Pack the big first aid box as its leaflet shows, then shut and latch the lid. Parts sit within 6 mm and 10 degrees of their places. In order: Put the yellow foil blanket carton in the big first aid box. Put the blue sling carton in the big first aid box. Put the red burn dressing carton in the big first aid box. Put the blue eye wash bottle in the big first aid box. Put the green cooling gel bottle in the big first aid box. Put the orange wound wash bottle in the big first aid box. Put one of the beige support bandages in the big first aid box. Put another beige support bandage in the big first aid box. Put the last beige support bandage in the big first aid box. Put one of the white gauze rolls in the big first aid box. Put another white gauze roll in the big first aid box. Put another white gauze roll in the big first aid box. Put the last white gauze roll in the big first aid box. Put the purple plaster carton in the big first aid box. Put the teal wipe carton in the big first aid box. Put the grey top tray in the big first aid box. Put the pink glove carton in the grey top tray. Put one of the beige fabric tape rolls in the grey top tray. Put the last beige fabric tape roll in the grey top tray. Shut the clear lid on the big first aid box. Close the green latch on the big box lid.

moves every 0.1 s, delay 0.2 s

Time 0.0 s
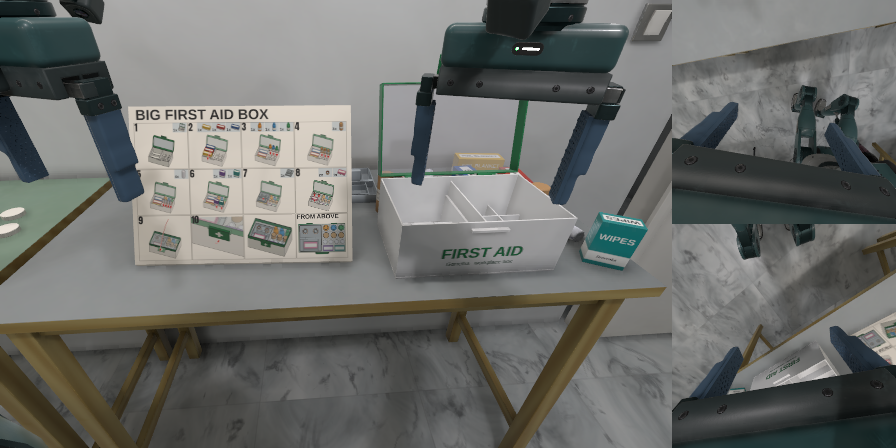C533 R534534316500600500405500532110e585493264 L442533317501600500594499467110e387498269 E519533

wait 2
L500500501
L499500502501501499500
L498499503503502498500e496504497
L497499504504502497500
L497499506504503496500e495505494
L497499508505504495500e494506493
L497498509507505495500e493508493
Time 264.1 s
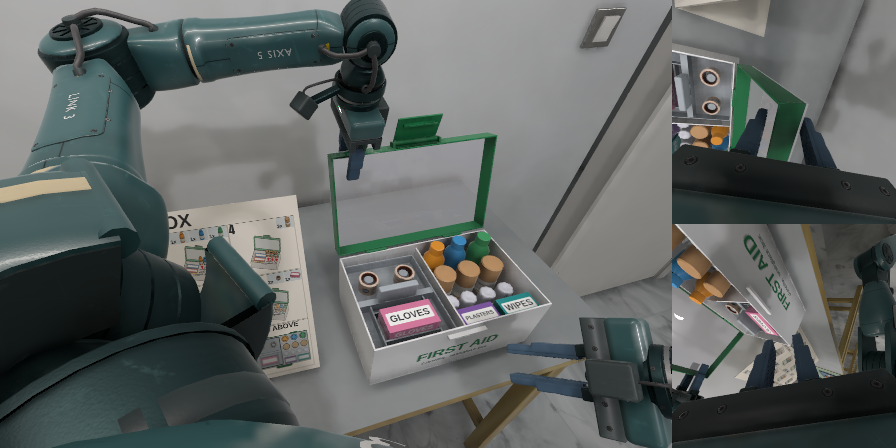C541 R554599296437564544497554416022e616552203 L506574370494597522474477594042e436527345 E548541

R500500500500500500495 L513495457505500502500
L513500455506500502500
R501500500500500500497 L513504455506500502500
L512510455506500501500
R500500500500500500497 L512514457506500501500
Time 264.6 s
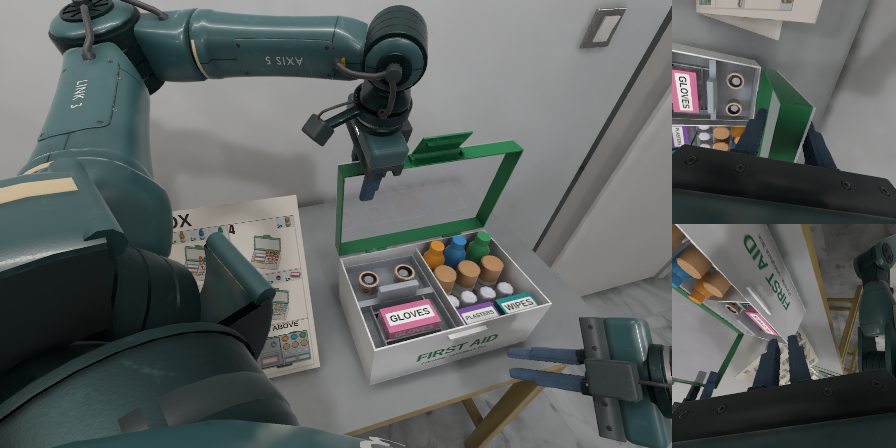C541 R554599296437564544497554416012e616552203 L511573353491595531475467591042e441522346 E548541

L512519459507500502500e545486504
L511522462508500502500e553487501
L510525465509500503500e560492499
L509527469510500503500e565499495
L507527475510500503500
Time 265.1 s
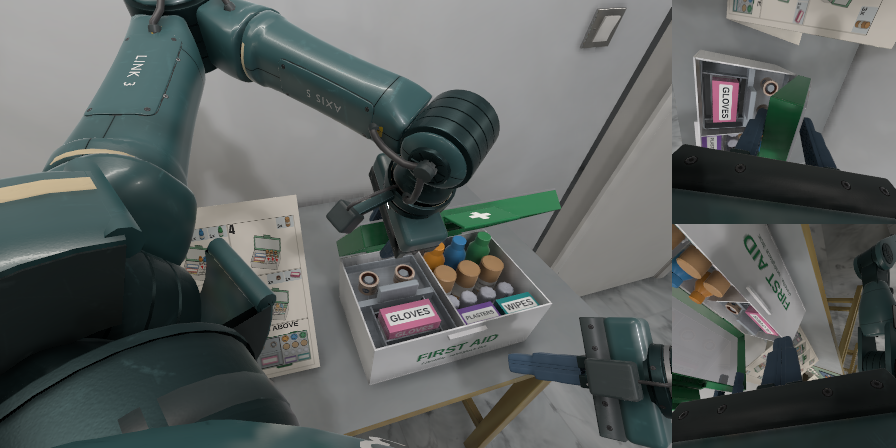C541 R554599296437564544497554416000e616552203 L517581331488589544476455586043e463516348 E548541

L506526480510501503500
L504521485509501502500e550505483
L503516489508501502500e542498481
L503513490506501502500e533501483
L503513490504501502500e526508487
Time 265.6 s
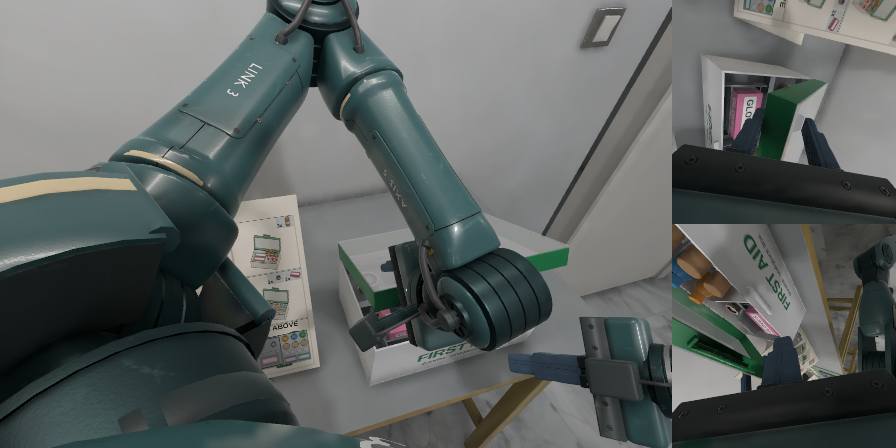C541 R554598296437564544497554416000e616552203 L520593319483575564480434572048e496517342 E548541

L503514489
L504514487497501500500
L504511485e512502491
L505506483494501500505e511492488
L506493482494501500500e505485490
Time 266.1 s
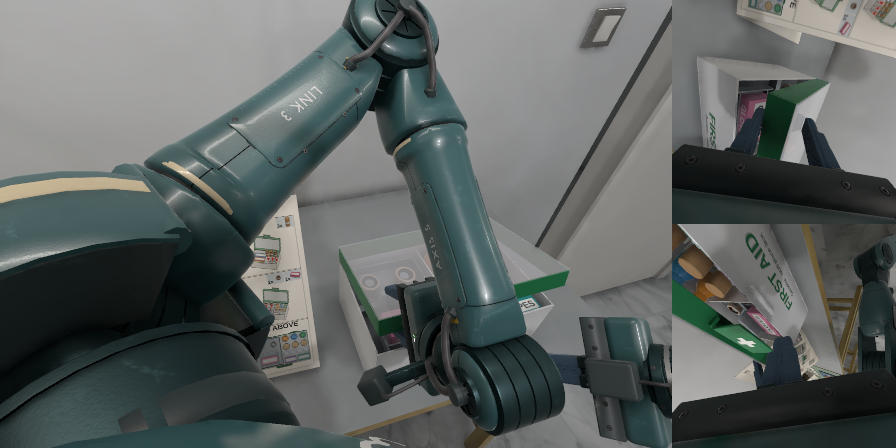C541 R554598296437564544497554416000e616552203 L521599314481566573482425563048e511521334 E548541

L506479481e501474488
L506465480496501500500e497460483
L506459479e496452475
L506461481499500500508e494460478
L505469486e493470482
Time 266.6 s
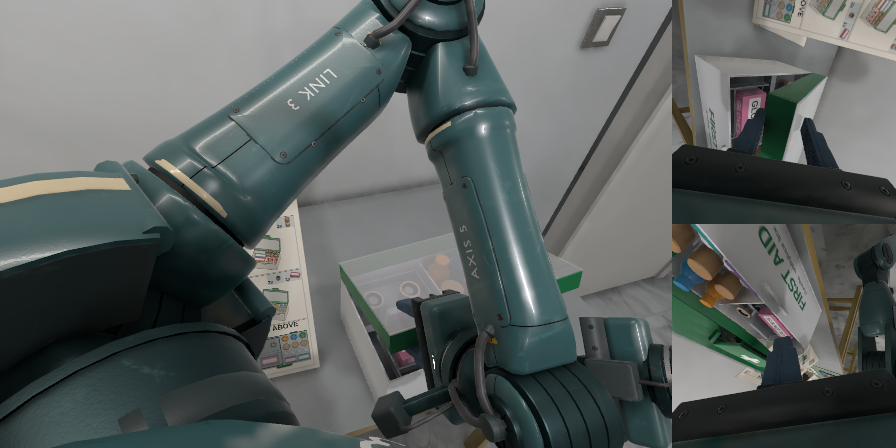C541 R554599296437564544497554416000e616552203 L523593305481569570481428567044e516511325 E548541

L503483493e496484488
hold
hold
hold
hold
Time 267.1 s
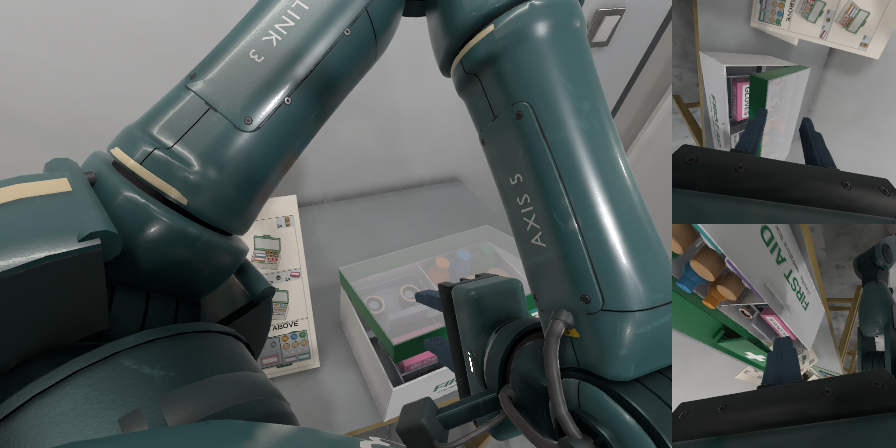C541 R554599296437564544497554416000e616552203 L525580299482570569482428567042e513497318 E548541

hold
R497498514
R494498526
R493501530500501500500
R495508524
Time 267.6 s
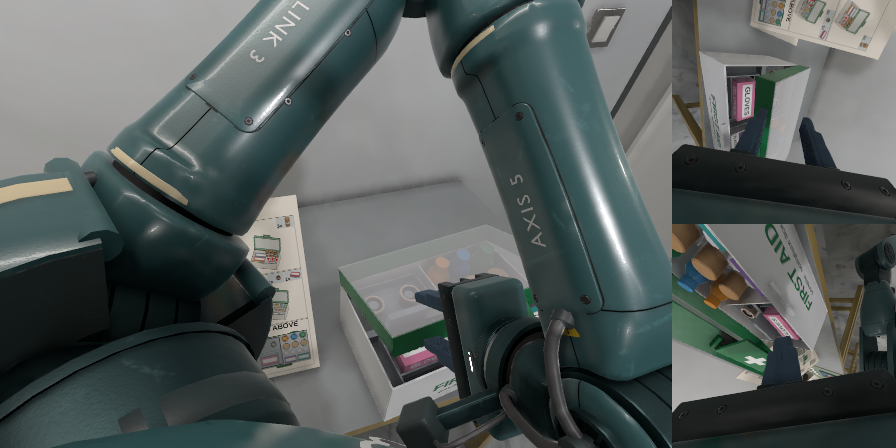C541 R553598300437564544497554416000e616552205 L525580299481570569482428567042e513497318 E548541

R498517512
R499525501
R499529495
R498528494
R498525500
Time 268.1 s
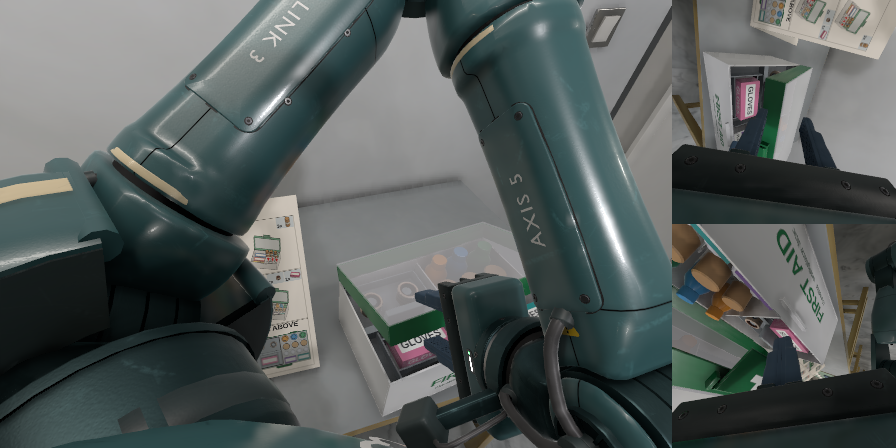C541 R552606307437564544496554416000e613556214 L525580299481570569482428567042e513497318 E548541

R497523507
R498525510
R498518511
R501519503
R501519500
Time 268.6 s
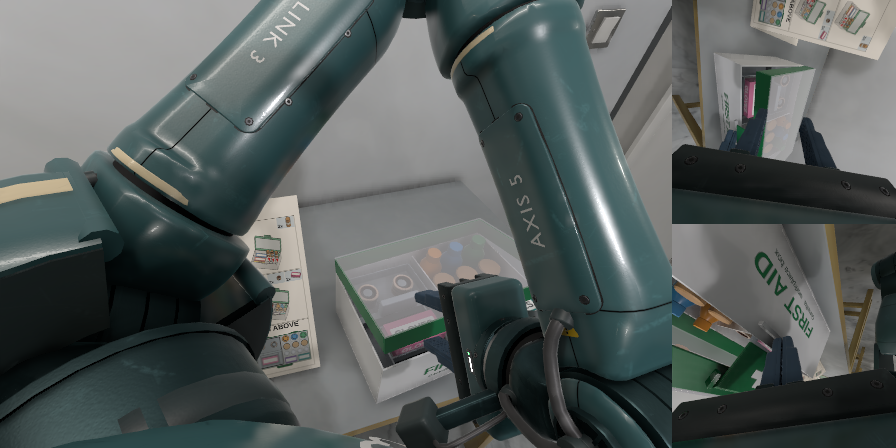C541 R551613309437562546496557418000e611562215 L525580299481570569482428567042e514497318 E548541

R503516493
R505513485
R507510479495500498497
R505496483
R503494489
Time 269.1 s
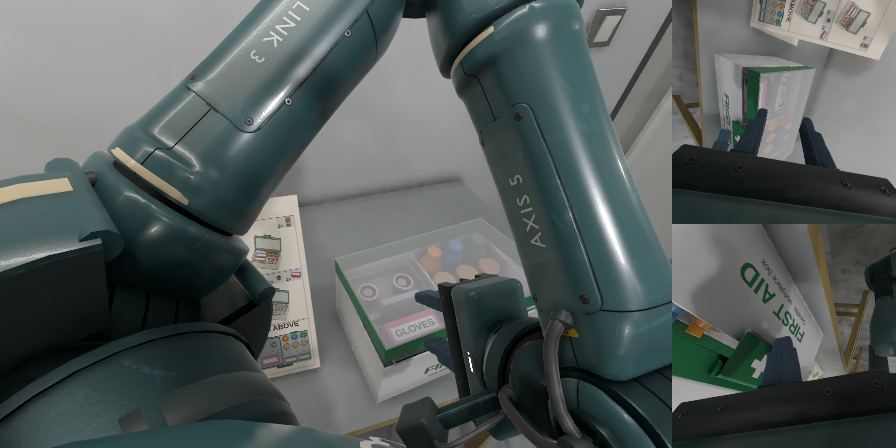C541 R552616305437563545496555417000e611563213 L525580299481570569482428567042e513497317 E548541

R501498495
hold
hold
hold
hold
R507493496502499499540
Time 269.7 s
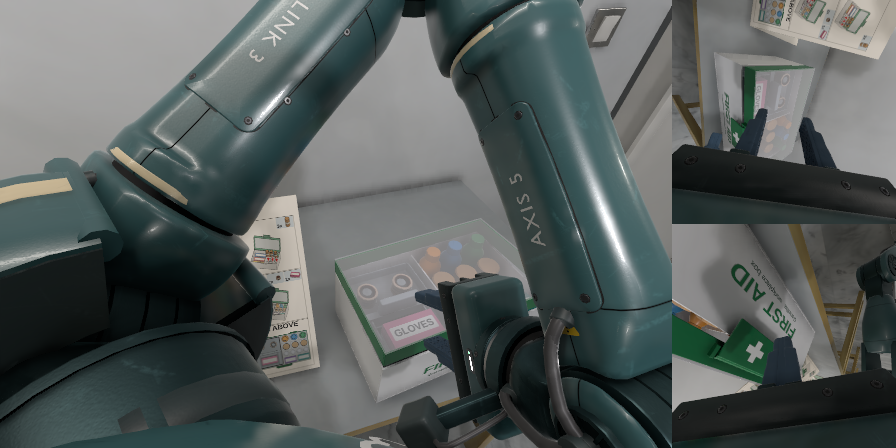C541 R553615302437564544497554416000e613561209 L525580299481570569482428567042e513497318 E548541

R512486492505496496540
R510487494514490488540
R504492499522484480540
R500495502526481476540
R500496503526480475540e503491497
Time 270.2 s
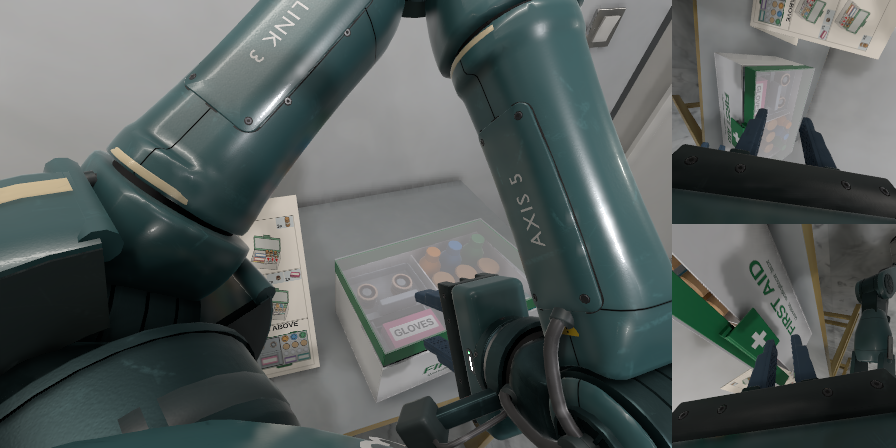C541 R556610300441565547512565425024e614559205 L525580299481570569482428567042e513497318 E548541

R499497502526480474540
R499497502525480473540
R499497502524480471540
R499497502522480471536
R499497502521480470500
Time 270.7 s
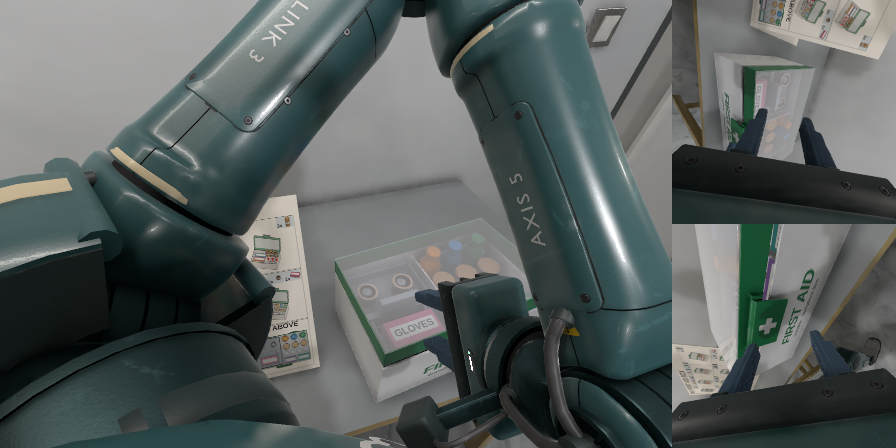C541 R556608301453566559565571473069e616555204 L525580299481570569482428567042e513497318 E548541

R498497502521480470500e500498501
R498497502520481470500
R498497502518483470500
R498497502514486475500e499501503
R498497502510489481500
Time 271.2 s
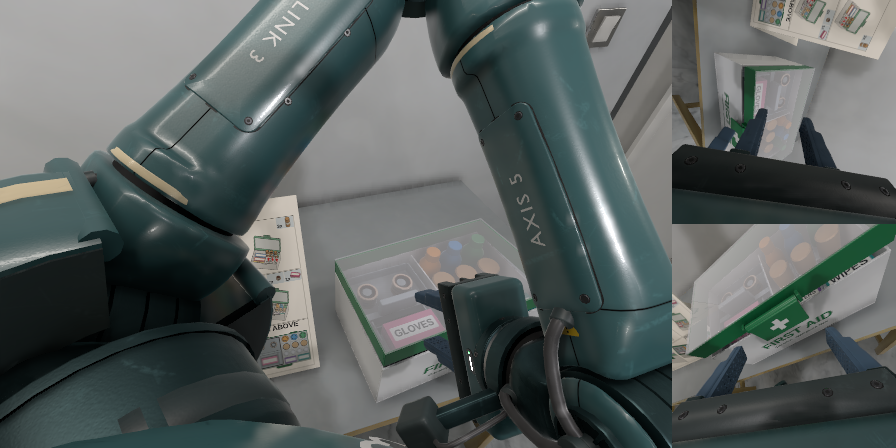C541 R555607302467564570594526521100e616553204 L525580299481570569482428567042e513497318 E548541

R499498501506494490500
R499500500502498497500
hold
hold
R498507505502501501500
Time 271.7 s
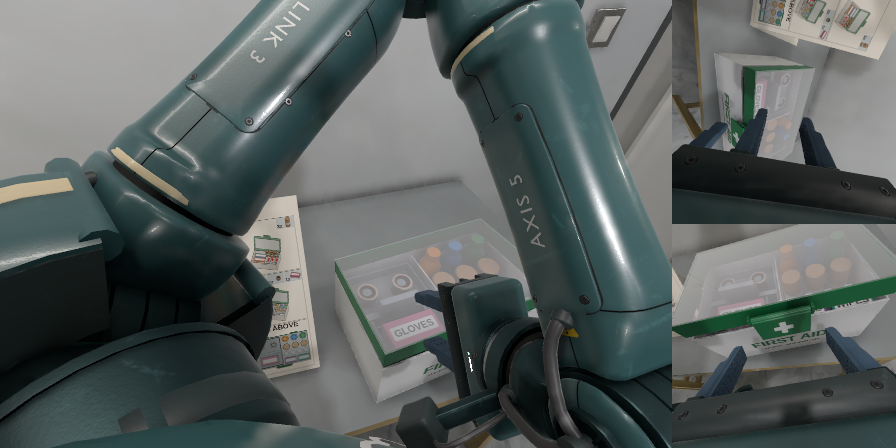C541 R555606302472561574594500535100e616554205 L525580299481570569482428567042e513497318 E548541

R496514511504501502500
R494517515505501502500
R495516516505500502500
R495513513503500501500
R496508511e493517505
